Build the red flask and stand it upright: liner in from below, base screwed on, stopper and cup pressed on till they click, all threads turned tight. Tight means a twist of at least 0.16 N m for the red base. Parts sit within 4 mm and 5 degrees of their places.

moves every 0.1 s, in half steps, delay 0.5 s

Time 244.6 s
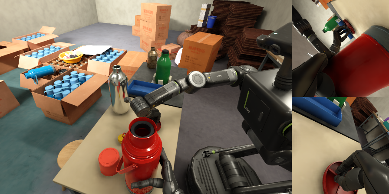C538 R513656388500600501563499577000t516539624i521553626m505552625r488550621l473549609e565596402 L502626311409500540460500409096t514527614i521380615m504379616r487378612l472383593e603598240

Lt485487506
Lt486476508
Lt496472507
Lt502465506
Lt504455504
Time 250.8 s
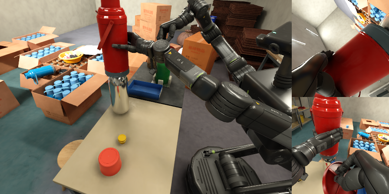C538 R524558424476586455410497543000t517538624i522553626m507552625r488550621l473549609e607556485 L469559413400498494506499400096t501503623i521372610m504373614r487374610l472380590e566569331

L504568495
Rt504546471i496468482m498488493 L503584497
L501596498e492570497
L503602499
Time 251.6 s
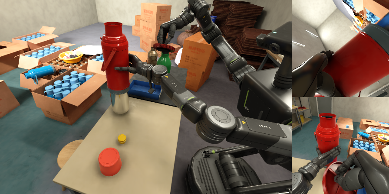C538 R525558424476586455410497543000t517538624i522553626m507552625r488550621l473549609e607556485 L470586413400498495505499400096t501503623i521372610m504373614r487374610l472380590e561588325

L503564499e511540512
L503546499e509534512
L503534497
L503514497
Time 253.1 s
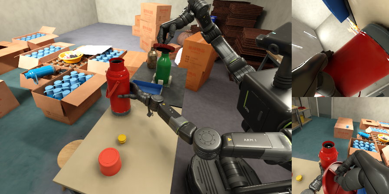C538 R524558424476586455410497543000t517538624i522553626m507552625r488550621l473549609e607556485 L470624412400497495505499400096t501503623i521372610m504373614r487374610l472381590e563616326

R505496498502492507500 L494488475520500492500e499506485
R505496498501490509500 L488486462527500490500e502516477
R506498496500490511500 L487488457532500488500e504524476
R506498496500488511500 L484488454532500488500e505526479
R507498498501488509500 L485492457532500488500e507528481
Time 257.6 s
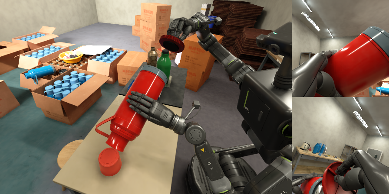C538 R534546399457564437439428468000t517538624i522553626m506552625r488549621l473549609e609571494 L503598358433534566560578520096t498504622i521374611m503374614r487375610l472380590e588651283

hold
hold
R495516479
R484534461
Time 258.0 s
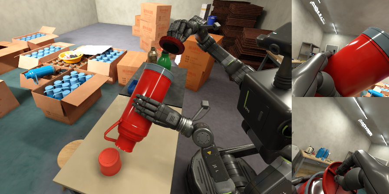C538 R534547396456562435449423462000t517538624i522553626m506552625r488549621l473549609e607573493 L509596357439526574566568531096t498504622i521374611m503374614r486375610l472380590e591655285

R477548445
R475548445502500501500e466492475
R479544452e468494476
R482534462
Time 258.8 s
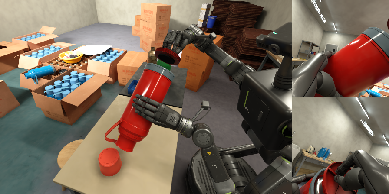C538 R529557386456562436449423461000t517538624i522553626m506552625r488549621l473549609e601572489 L509596357439526575567567531096t498504622i521374611m503374614r486375610l472380590e591655285

R496510488
R496512488 L504492499501500503500
hold
R499506496t503546470i495468482m498487493r500499500
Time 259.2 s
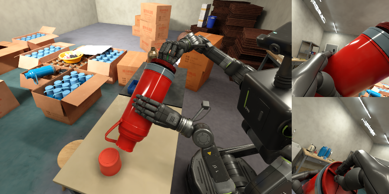C538 R525564379456562436449423460000t517538624i522553626m506552625r488549621l473549609e595574486 L509596357439526575567567531096t498504622i521374611m503374614r486375610l472380590e592655285

hold
hold
R499504496497510490500i495469483m496484490
R498502495490520481500t506546470i495470484m496488493r500496498 L507490505499498504500
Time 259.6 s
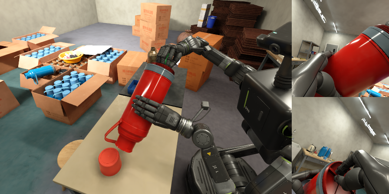C538 R523566377456562435450423461000t517538624i522553626m507552625r489547620l473549609e593576484 L508596357439526575567567531096t497504622i520374611m503374614r486375610l471380590e592655285

R496498494482534468500
R494498494475546457500 L507490505501498504500
R492494493469554451500e463480455 L508490503500496506500
R492494493464560445500e462462444 L506492502502496507500
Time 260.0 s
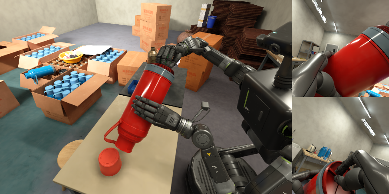C538 R523566376455562435450423461000t517538624i522553626m509552625r489547621l473549609e592576484 L508596356439525575567567532096t497503622i520374611m503374614r486375610l471380590e592655285

R491494497463562442500t506546470i496468483m501487492r501498499e465452437 L503492503502496507500
R492494499462562444500 L505492504502496505500
R491498501462562444500 L505494504502496505500
R490500503462562444500t505546470m498488493r500499500 L504494506502496505500
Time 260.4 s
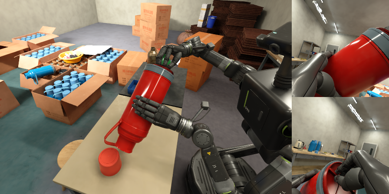C538 R521566376454563438428432485000t516538624i522553627m504552625r488547620l473549609e588578480 L508596357438524575566567533096t495503621i520374612m503374614r486375610l471380590e592656287

R492500504462562444500 L502494505501496504500
R494502504462560444500 L504494506501496504500
R496504505463562442500m503486492r500500501e490466437 L505492504502496507500
R497508508463562442500e508448448 L505494504502496505500
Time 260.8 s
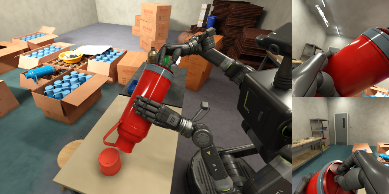C538 R519565377453566442412468536000t517538624i521553626m507552625r488547619l473549609e581569468 L508596357435521573563569536096t495503621i520374612m503374614r486375610l471380590e594659290

R500506506462562444500e520442456 L506492506502496505500
R501506509462562446500e516450455 L506492506502496505500
R502508507462562446500t505546470m501487492e511464455 L506492506501496504500e503504510
R502508507462564444500e503480455 L504494506500496506500e501500504
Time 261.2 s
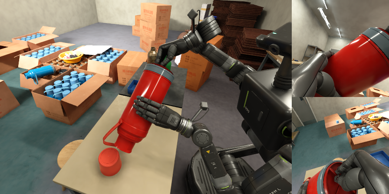C538 R516565378455570444434517574000t516538624i521553626m501551625r488547619l473549609e576562454 L508596357432519571560570539096t495503621i520374612m503374614r486375610l471380590e595661293

R504508506462564444500e489502458 L506494506502496507500
R507510505462562446500 L506494506502496505500e500502506
R509510503462562446500m502486491r500501501 L506492506501496504500e497498501
R512508502462562444500 L506490506500496506500e499500504
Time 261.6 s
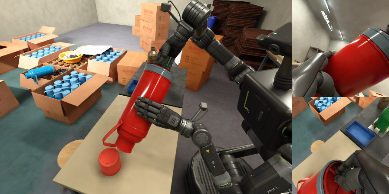C538 R516567380460573445487555582000t516538624i521553626m504552625r488547619l473549609e579551444 L508596357430515570557570542096t495503621i520374612m503374614r486375610l471380590e597663297

R515508501462562444500 L506492506500496506500e500502506
R513508498462562444500m500487492 L506492506500496506500e500502506
R514506496463564442500 L506492506500496506500e500502506
R514506496466560446500t504546470m499489494r499502501 L506492506500496506500e500502506
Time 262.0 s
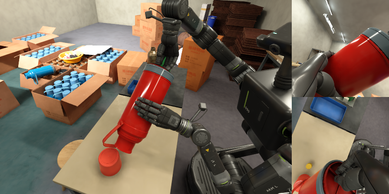C538 R516569382464573442547568557000t516538624i521553626m503552625r488547619l473549609e578550436 L508597357427512568554571546096t496503622i520374611m503374614r486375610l471380590e598664298

R512504496474546459500m496493496 L506492506e500500506
R510500495482530473500 Le499500504
R508500494486522478500m499488493 L505490504501498504500
R506502494488522481500m500485492 L505492504e499500504
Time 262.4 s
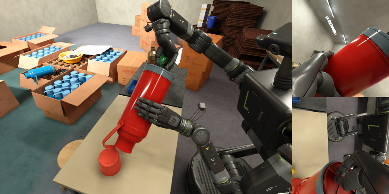C538 R518571382466571438587549509000t516538624i521553626m506552625r488548619l473549609e574557439 L508596357425509565551571548096t496503622i520374611m503374614r486375610l471380590e598664299

R506502494488522481500 L505492504498498506500
R508500494486524478500m498489494
R510500491478538465500m496491495r500500501 L505490504499498504500e497500503
R510498489469552451500 L504490506500496506500e498500506
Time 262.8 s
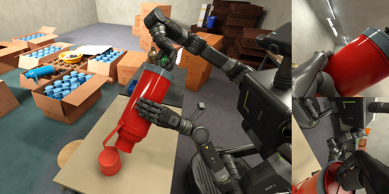C538 R520572382466569436594519471000t515539624i521553626m505553625r487550620l473549609e574563449 L508596357424507564549572550096t496503622i520374611m503374614r486375610l471380590e599665300

R510498489464558445500m499487492 L506492506500496506500e499500508
R511498487463562442500m501484491 L506490506500496506500e499502508
R512496485463562442500 L506490506499496508500e499500508
R510494484463560442500m502483490 L504492506499496508500e499500508
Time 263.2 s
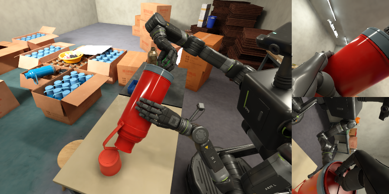C538 R521572381466567435589502455000t515538624i521552626m508553625r487550620l473549609e575567456 L508597357423506564547572551096t496503622i520374611m503374614r486375610l471381590e600665301

R505492485463560442500 L505492504500496506500e499500508
R503492484464562441500 L505492504500496506500e499502508
R502492484464560441500 L505490504500496506500e497500508
R502490482461560442500m501485491 L504492506500496506500e497500508
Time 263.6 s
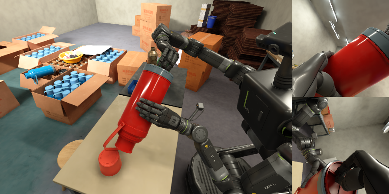C538 R523571380462564433557459429000t514538624i521552626m503553625r487551620l473549609e581575472 L507597357421503562545572554096t496504622i520374611m502374614r486375610l471381590e600666302

R500490483463560442500 L504492506502496507500e497500508
R496492486464560441500 L506492506501496509500e497500508
R493494491464560441500e553368415 L504490506499496508500e497498508
R491496495463560442500e546392406 L504492506500496506500e495498507
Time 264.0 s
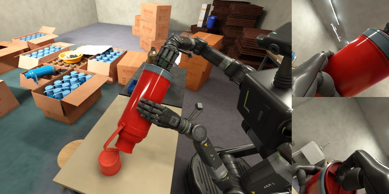C538 R523569377458562434499427432000t514538624i521552626m504553625r487551620l473549609e592573482 L507597358419500559541572556096t496503622i520374611m502374614r486375610l471380590e601666303

R492496497468552453500e528432427 L504492508e496498505
R494498498473544461500e505470455 L504492508501498504500e495498502
R492498497475540462500e492486468 L504490508501498504500e495496502
R492498499471546456500e483492469 L504492506501498504500e495498502
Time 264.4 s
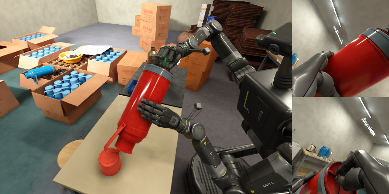C538 R522567375455562436444424466000t514538624i521552626m504553625r487552620l473549609e604546476 L507597358417496556537572559096t495503621i520374611m502374614r486375610l471380590e601667304

R492498499465554448500e465506473 L504490506500496506500e495498502
R492502499462558444500e444522478 L504492506502496507500e494496500
R493504502462558444500e430534477 Le494496500
R495506502464554447500m501484491r500500501e428538477 L504492506501498504500e492496499
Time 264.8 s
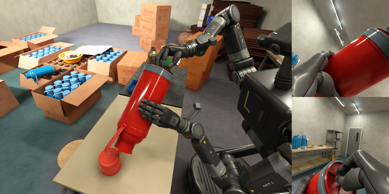C538 R520565376452564440416446510000t514538624i521552626m504553625r487552620l473549609e612531461 L507597358416494554534572560096t495503621i520374612m503374614r486375610l471380589e601666305

R496506501468548453500e433538474 L504490506502496505500e491494497
R498504499476536466500e448532478 Le487492493
R501504498484524480500m499487493
R503504497489512490500 Le491494495
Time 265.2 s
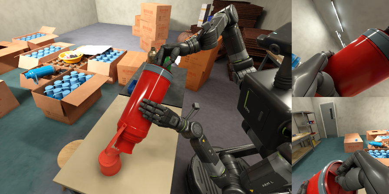C538 R517565377452567443416484552000t514538624i521552626m504553625r487552620l473549609e605531456 L507597358415491552530573562096t494503621i520374612m503374614r486374610l471380589e600666305

R504502495495504496500
Rt507546471m501484490
hold
R502502494496502499500
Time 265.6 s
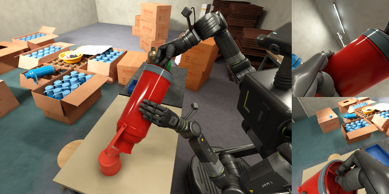C538 R516566378456571445440522577000t514538624i521552626m506553625r487552620l473549609e593538451 L507597358414489550527572564096t494503621i520374612m503374614r486374610l471380589e599665304

R501502496492508493500m500485492r500501501 Le492494497
R501504496488514487500 Le488492492
R501504498485522482500 Le486490486
R501506498483528477500
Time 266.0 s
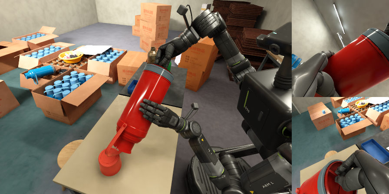C538 R516566378456571445446527579000t514539624i521552626m504553626r487552620l473549609e592538450 L507597358414488550527572564096t494503621i520374612m503374614r486374610l471380589e599665302

R501504498481530474500 L505490504499498502500e489492494
R500506500481530474500
R500506500481530474500
R502506501481530474500
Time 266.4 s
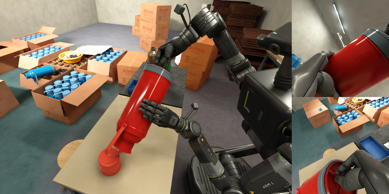C538 R515566379457571445452533581000t514539624i521552626m505553626r487552620l473549609e591538449 L507597358414488550527572564096t494503621i520374612m503374614r486374610l471380589e598664301

R502506501481530476500t507546470i497468482m501485490r500502502
R502506501481530476500
R504506499481530474500m501484490
R504506499481530474500m503482489r500503503
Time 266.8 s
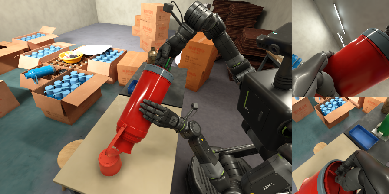C538 R515567380458573446477549584000t514538624i521552626m505553626r487552620l473549609e589539444 L507597358414488550527572564096t494503621i520374612m503374614r486374610l471380589e596663299

R504506499481530474500 L505490504
R504506499483530477500i497469483m500485492r499502502
R504504499486526480500
R503504497488518485500m500486493
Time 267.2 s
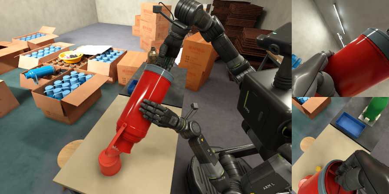C538 R515568381461574445505561579000t514538624i521552626m502553625r487552619l473549609e585541439 L507597358414488550527572564096t494503621i520374612m503374614r486374610l471380589e596663299

R503502497493510491500m498489494
Rm499486492
R504502495499502502500i497468482m503482489
Rt508546470m499486492
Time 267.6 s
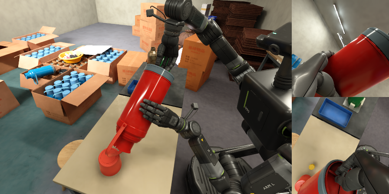C538 R515569382463574444533567567000t514538624i521552626m505553625r488552620l473549609e582544436 L507597358414488550527572564096t494503621i520374612m503374614r486374610l471380590e596663299

Rm496491496
Rt505537480i498476488m498491495r500501501
R503500497t501514495i499491497m498497498
R503498499t500499500i500501500m501500500r500501500
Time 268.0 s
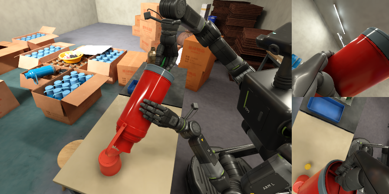C538 R516569382464574443544567560000t514538624i521552626m506553625r487552620l473549609e581545435 L507597358414488550527572564096t494503621i520374612m503374614r486374610l471380590e596663299

R506494502t500498500m501501500l500502500
R508492503t500498500i500502500m501501500r500503500l500503500
R511488506502496505500t500499500i500503500m501502500r500503500l500504500
R510486508507488511500t500496500i500511501m501506500r500506500l500506500e513486507
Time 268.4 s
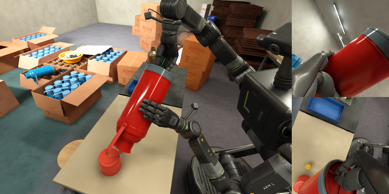C538 R516569382463574443544567560000t515539624i521552626m506554625r487553620l473549609e581545435 L507597358414488550527572564096t494503621i520374612m503374614r486374610l471380590e597663299

R507484505514476522500t500491499i500517499m499511500r500511501l499514500
R504484501520464533500i500520498m498508500r500509501l500511500
R503484497529452544500t500497500i500511499m498505500r500506501 L504494501499500502500
R505486493535442552500i500500499m498501500l500505500
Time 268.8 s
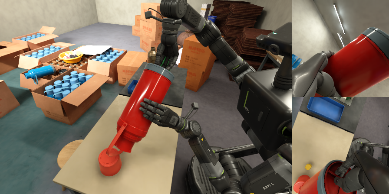C538 R516569382463574444544568559004t515535625i521553626m507555625r487554620l473551609e581545436 L507596358414488550527572564096t496503622i520374612m503374614r486375610l471380590e596663299

R506486489538434560500l500504500
R507488487541430565500e533490558
R508490488543428566500e533498564
R513492488545426566500e515526573
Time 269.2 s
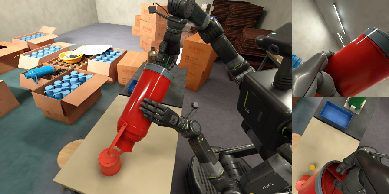C538 R517566383461573444522566572022t515527624i521566626m506564625r487564621l472563609e585542439 L507596359414488549527572564096t496504622i521374612m503374614r487375610l472381590e596663300

R514496490545426566500
R516498491542426568500
R518498491540426567500
R519500494543426566500e514560575
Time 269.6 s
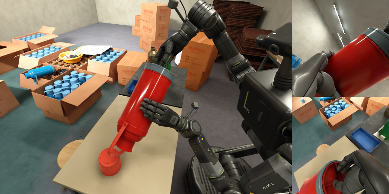C538 R517564381456571445460539583023t515528624i521566625m505565625r487565621l472568609e592539449 L507596359414488550527572564096t496504622i520374612m503374614r487375610l472381590e596663300

R518504498543426566500e519558568 L503494499
R517506500542426568500e520554558
R513508500538434562500e516536538
R508510501533442552500
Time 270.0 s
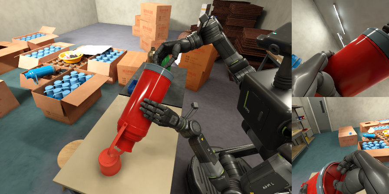C538 R519563379453567442415483549022t515528624i521566625m505565625r487565621l472568609e595545466 L507596359414488550527572564096t496504622i521374612m503374614r487375610l472381590e596663300

R503508497524454540500
R500510494517466529500
R500508494509482516500
hold
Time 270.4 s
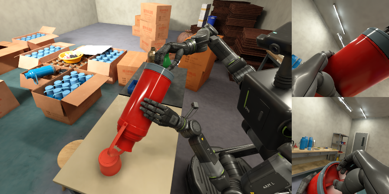C538 R523564377455563437426434488022t515528624i521566625m505565625r487565621l472568609e599557480 L507596359414488550527572564096t496504622i521374612m503374614r487375610l472381590e596663300

hold
R503496499
hold
hold
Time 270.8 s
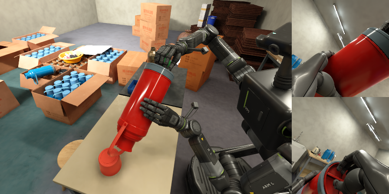C538 R523567377458562434460422452022t515528624i521566625m505565625r487565621l472568609e601557482 L507596359414488550527572564096t496504622i521374612m503374614r487375610l472381590e596663300

hold
R501496496
hold
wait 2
R501500496t500503500i500498500m499497500r500498500l500497500
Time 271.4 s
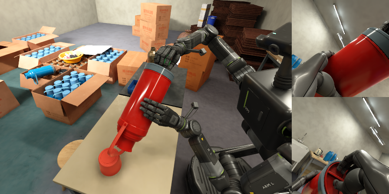C538 R523567377458562434463421451022t515528624i521566625m505565625r487565621l472568609e601557481 L507596359414488550527572564096t496504622i521374612m503374614r487375610l472381590e596663300

R502502494t500505500i500495500m499495500r500496500l500495500
R501502496t500505500m500495500r500496500l500495500
R501500496t500505500i500495500m500495500r500496500l500495500
Rt500505500i500495500m500495500r500496500l500495500
R501498496500502500500t500505500i500495500m500495500r500496500l500494500
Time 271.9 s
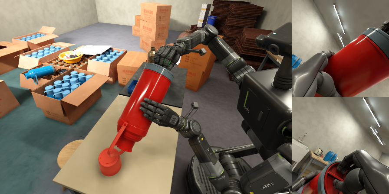C538 R523567377458562434463421451022t515528624i521566625m505565625r487565621l472568609e600557481 L507596359414488550527572564096t496504622i521374612m503374614r487375610l472381590e596663300

R501498496496508492500t500506500i500495500m500494500r500496500l500494500 L504492501499498504500e494494498
R499496496491516484500t500506500i500495500m500494500r500495500l500494500 L504494501501498504500e491492495
R498494493483528475500t500507500i500495500m500500499r500495500 L503494503502496507500e491492497
R496494492478538467500t501512496i500496498m500497498r500493500l501495500e480524497 L503494503501494509500e489492500
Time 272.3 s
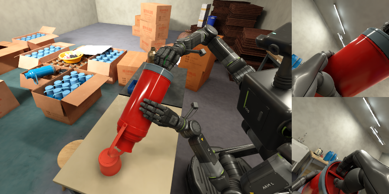C538 R523568376458562434463421451013t515532625i521561625m504560625r487561621l472562609e600558481 L507596358414488549527572564096t496504622i520374612m503374614r486375610l472381590e596663300

R496492494474546459500t504530486i499487494m501492495 L503492503503492510500e488492504
R496492494473548457500t507543473i499478488m501486493r501494497 L503492503503492510500e488492504
R493494495473548457500t507546469i498474485m501485492r502493497 L503494503503492510500e486490504
R493494495471548456500t507544471i499472485 L502494501504492508500
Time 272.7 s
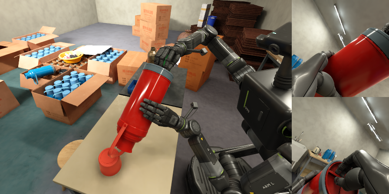C538 R523567376457562434455422455004t514536625i521555626m504554626r487556621l472555609e600558481 L507596359414487549526572565096t496504622i520374612m503374614r486375610l472381590e596663299

R492494497472550454500t506543471i499471484m501485492r501496498 L502494501504492508500
R494496498474548455500t504544471i498472485 L501494503504492508500
R496498499476542460500 L501494503504492508500
R496498501480538466500e488470456 L501494503502494507500
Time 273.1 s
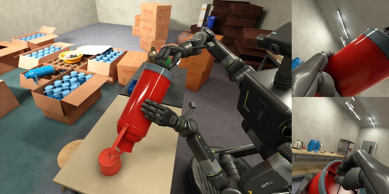C538 R521566376455563437426434488000t515540624i520555626m503554625r487551622l473550610e596560479 L507596359412481543518571568096t495504622i520374612m503374614r486375610l472380590e594661300

R496500501483534471500 L499494502502494507500
R498500499482530473500 L499492502502494505500
R498502499484528473500 L501494503502496505500
R497502501485530471500 L501492503501496504500
